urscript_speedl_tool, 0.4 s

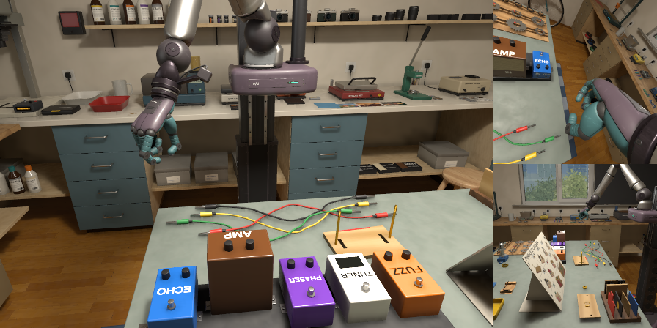R -185 278 644, 11 99 1, -50 7 -86, 16, tips 17 25 106, 17 69 107, 6 43 74, -10 40 66, -22 39 60. Base. Camera 499, -1 41 91, 100 1 0

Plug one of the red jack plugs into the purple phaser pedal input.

speedl(in_tool([0.039, -0.001, 0.069, -0.09, 0.28, 1.03]), a=5)
rq_move(213)
set_thumb([0.000, 0.000, 0.000])
set_index([0.000, 0.000, 0.000])
set_middle([0.000, 0.000, 0.000])
set_ring([0.000, 0.000, 0.000])
set_little([0.000, 0.000, 0.000])
set_base([0.000, 0.000, 0.000])
